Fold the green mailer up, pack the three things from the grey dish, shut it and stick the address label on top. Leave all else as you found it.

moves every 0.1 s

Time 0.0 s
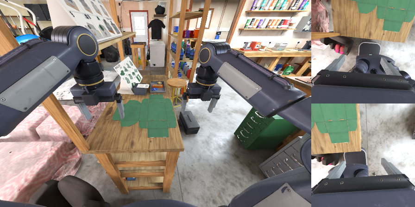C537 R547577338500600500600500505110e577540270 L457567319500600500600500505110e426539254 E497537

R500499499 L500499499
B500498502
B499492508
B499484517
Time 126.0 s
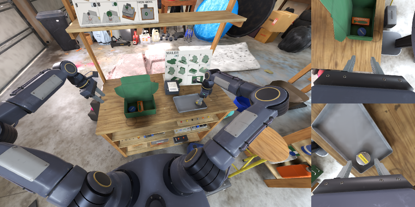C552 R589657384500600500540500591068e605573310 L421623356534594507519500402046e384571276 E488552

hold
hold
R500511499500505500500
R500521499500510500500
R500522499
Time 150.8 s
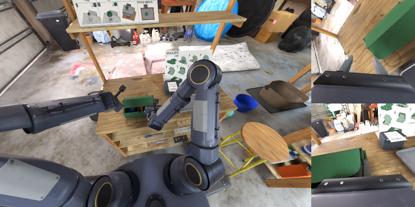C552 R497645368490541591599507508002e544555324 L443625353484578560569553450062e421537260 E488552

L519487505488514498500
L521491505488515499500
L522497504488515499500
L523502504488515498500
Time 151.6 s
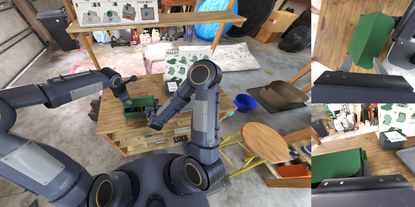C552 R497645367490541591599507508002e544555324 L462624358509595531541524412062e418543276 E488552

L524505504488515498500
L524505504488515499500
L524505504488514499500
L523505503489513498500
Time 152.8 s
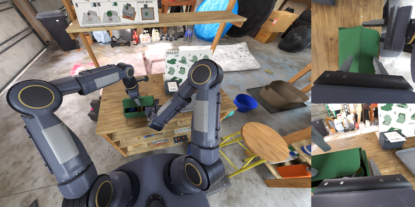C552 R499644365489542590599505509040e546553322 L475632360517599503514500401062e422555296 E488552

R529484478492497491500 L500499499500500500500
R536486497486500492540
R536488512483502493540
R530490521482503494540
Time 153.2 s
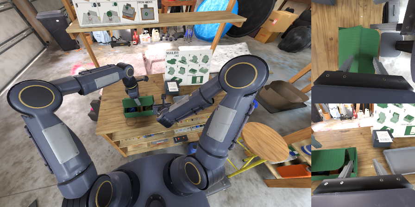C552 R512638362494558582599495511068e561542305 L475632361517599502514500401062e421555297 E488552

R518492531481503494532
R507494540482502494500 L500500499
R499497543482501496500
R497499543482501498500
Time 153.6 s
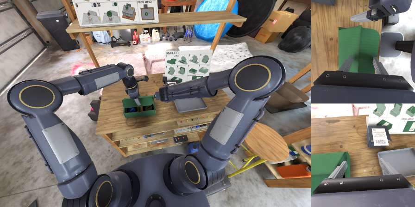C552 R517636379502578563599490510100e564541303 L475632361517599502514500401062e422555297 E488552

R494500542482499501500
R490502541483498505500
R482504534483497508500
R475506525483497509500
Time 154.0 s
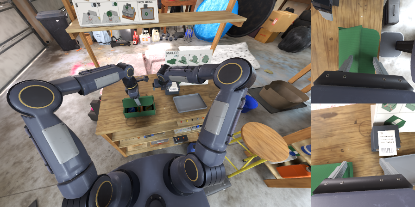C552 R512637396496591541599499513100e563552318 L475632361517599502514500401062e422555297 E488552

R467509513483498509500e490536537
R460512503483498508500e484535533
R456514498483498508500e478535531
R456514498484498508500e474536528
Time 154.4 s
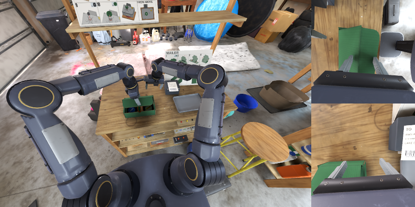C552 R496642399483597515598515515100e556567333 L475632360517599503514500401062e422555296 E488552

R459517496485498507500
R462522494487498507500
R470533489492499504500
R478542486
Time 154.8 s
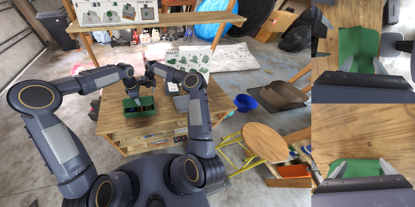C552 R480653397475597496596526513100e546580341 L475632360517599502514500401062e422555296 E488552

R489532486
R497515489
hold
R501500497500500501500
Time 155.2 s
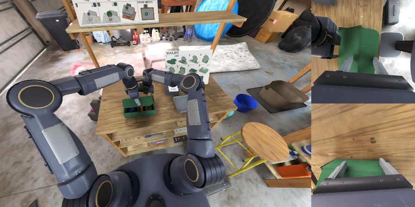C552 R477661393475597497596526513100e545582341 L475632360517599502514500401062e422555296 E488552

hold
hold
hold
R500499499
L500503499
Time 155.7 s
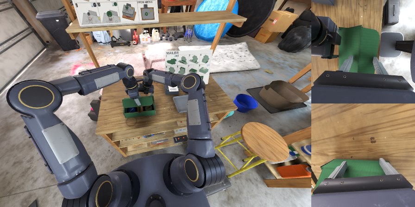C552 R477662392474596496596526513100e546582341 L475632360517599502514500401062e422555296 E488552

L500510499
L500515499503500500500
L500516499510499501500
L500514500514499502500
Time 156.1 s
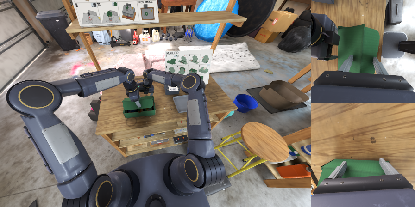C552 R477662393474596496596526513100e546582341 L475637360516598509514506401062e421555295 E488552

L500513501513499502500
L500512503511499501500
L499511505508499501500
L499511506
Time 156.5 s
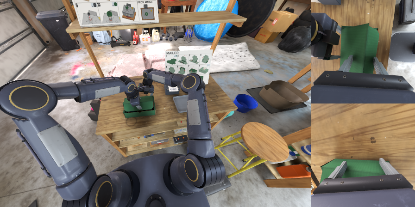C552 R477661393474596496596526513100e546582342 L475643362514596524515522404062e422552293 E488552

L499510507
L499508506501500500500
L499507504502500500500
L500507502
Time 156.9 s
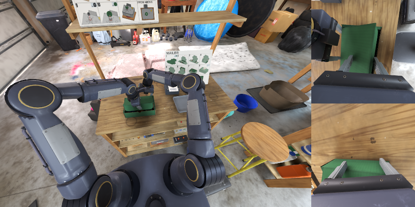C552 R477662393474596497596526513100e546582342 L475646364514596526515524404062e423554295 E488552

L500507500500500500500
L500507498
L500508497498500500500
L500507496496500500500
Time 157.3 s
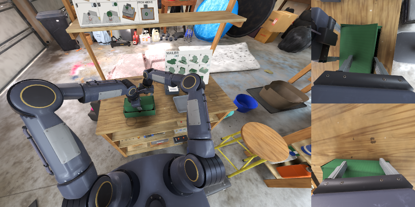C552 R477662393474596497596526513100e546582342 L475648364514596526515524404062e423554296 E488552

L500507496491501499500
L500506497490501498500
hold
hold
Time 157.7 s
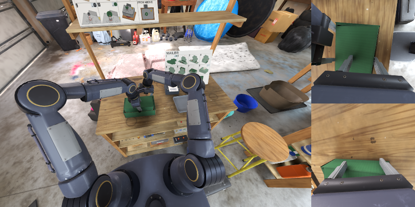C552 R477662393474596497596526513100e546582342 L475650363515597517515515402063e422557299 E488552

R508480507 L500502498493501499500
R516462514501499499460 L500502497487501499500
R520462512503494496460 L501502496485501498500
R520475504504488492460 L501503495486501498500
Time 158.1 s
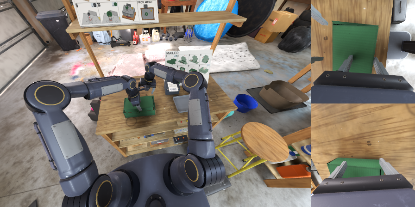C552 R482650397476597497596524517100e547578340 L475650362517599504514502401062e422561302 E488552

R520482499506486490500 L501506496490501498500
R521484496507485490500e504487493 L501510497
R522484495507485490460e507487493 L501511497
R522485495506486490472 L501511498
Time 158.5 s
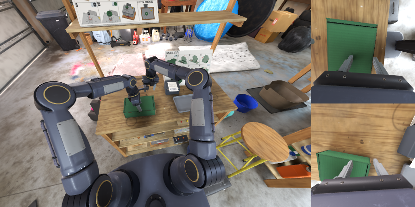C552 R492643396491600503592507539056e549572336 L475652362518598497513494401062e422564305 E488552

R522484495506486489500 L500507498
R522485495506485489500
R522485495506485490500
R523487496506485490500 L500501498499500500508
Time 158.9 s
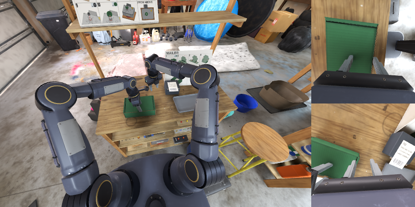C552 R501637395504599512581490558042e552565332 L475653362518598497513495401061e422565306 E488552

R524489497506485490500 L496490499500500497500
R524491497506486490500 L491478501501500494500
R524494498507486490500 L481477505501500494500
R526496499507485489500 L471485508502500494500
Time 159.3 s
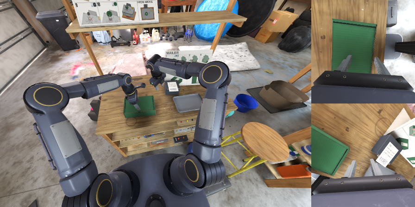C552 R511633394515596523564473572042e557558326 L471647363524597498513495401069e417563302 E488552

R527499500506485489500 L466491510502500494500
R526500500506486490500 L466492510502500494500
R526500500506486491500 L467492509502499494500
R527500500506485490500 L467492509502499494500
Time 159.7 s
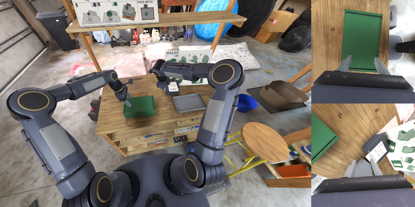C552 R523633394523590536541458581042e562554321 L456644367533595502513497401069e408565297 E488552

R527501501506485490500e514494490 L467492510502500494500
R524502501507485490500e513496491 L467493510503500494500
R520507503507486490500 L467493510503500494500
R516511505506486490500 L469493509502500495500
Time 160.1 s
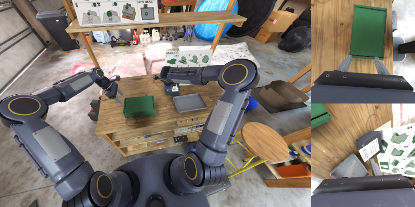C552 R533635395526583550516445582042e567551316 L442640372541591505513499401069e400569295 E488552

R511517508506485490500 L480495506501499497500
R506519508506486491500 L494498501
R503514504504491495500
L501499499
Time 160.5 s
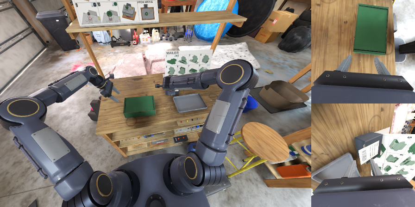C552 R536642399525575561493439579042e567553318 L437639374543590506514500401069e398571294 E488552

hold
hold
R503506505500501499500
R506513510
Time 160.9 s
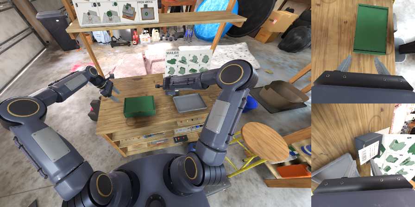C552 R536643400526575561493438578042e567553319 L437639374543590506514500401069e399571294 E488552

R506516512
R506515511
R506515511
R506514510
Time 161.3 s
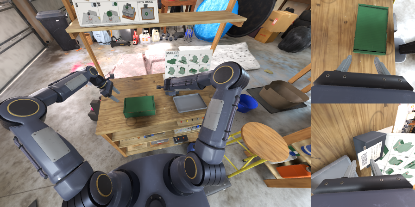C552 R539650405526575561493439579042e566558324 L437639374543590506514500401069e399571294 E488552

R504508506
R501502502500500500488
R500494501
R500488501500500500470
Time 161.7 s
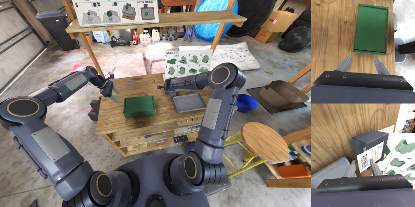C552 R540652407526575561493439579042e566560325 L437639374543590506514500401069e399570294 E488552

R500485502
R499486502
R499492504501500501481
hold
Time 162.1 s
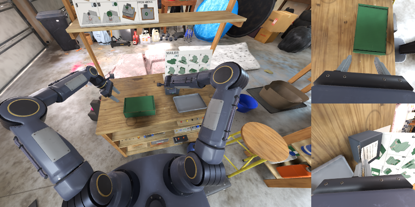C552 R539647408526575561493439579000e567558324 L437639374543590506514500401069e399571294 E488552

R501499499
hold
hold
hold
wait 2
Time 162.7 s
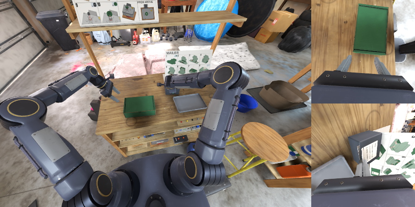C552 R539647408526575561494438579000e567558323 L437639374543590506514500401069e399571294 E488552

R502500499
hold
hold
hold
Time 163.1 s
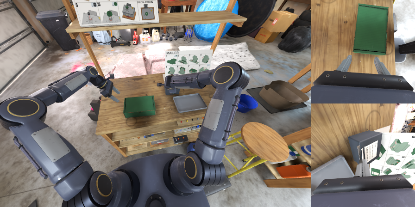C552 R540647408526575561494438579000e567558323 L437639374543590506514500401069e399571294 E488552

R502488500
R500476503
R498471507
R498474510
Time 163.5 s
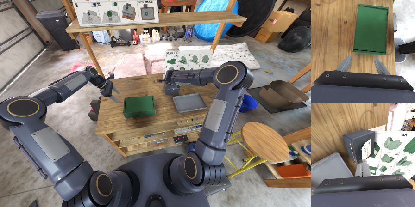C552 R540638410526575561494438579000e567555321 L437639374543590506514500401069e399570294 E488552

R499473508
R500473504e503497496
R500471502e503496495
R498473499e501495494
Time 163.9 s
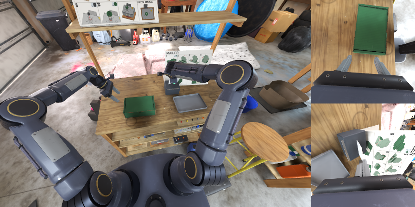C552 R540627413526575561494438579000e568554319 L437639374543590506514500401069e399571294 E488552

R483483485e495493494
R468494471500499499500
R460499464500498499500
R459501463500498500500
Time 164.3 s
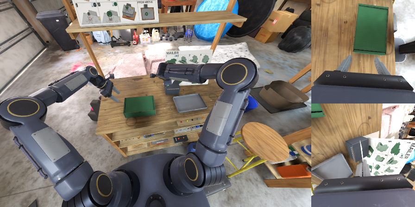C552 R526624401525575561492438578000e565550315 L437639374543590506514500401069e399571294 E488552

R460501463
R461501464500499500500
R460500464500498500500
R460501465
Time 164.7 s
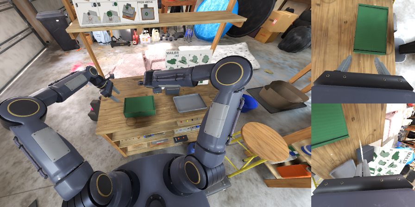C552 R509624385524575562490438578000e557547314 L437639374543590506514500401069e399571294 E488552

R458502469500499500500e477503507
R454503473e472507511
R451504481
R449505487
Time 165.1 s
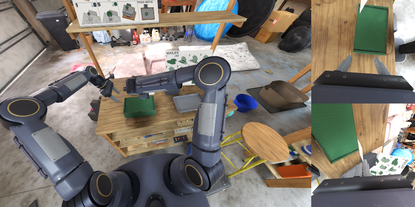C552 R489626376523575562489438578000e545549317 L437639374543590506514500401069e399571294 E488552

R447505491
R451505492
R471503495
R491500498
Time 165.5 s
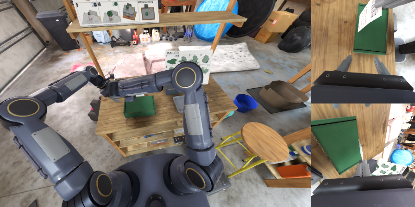C552 R472628373524575562489438578000e530554320 L437639374543590506514500401069e399571294 E488552

hold
R502499500500499501500
hold
hold
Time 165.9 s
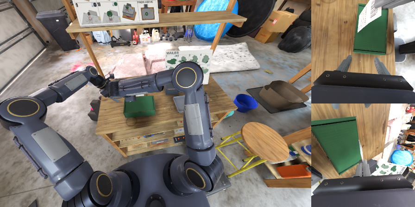C552 R472628373523575562489438578000e530554320 L437639374543590506514500401069e399571294 E488552

R501508499
R502517497500501500500
R503519492e496507506
R503516486e498505504 L504500500500501500460
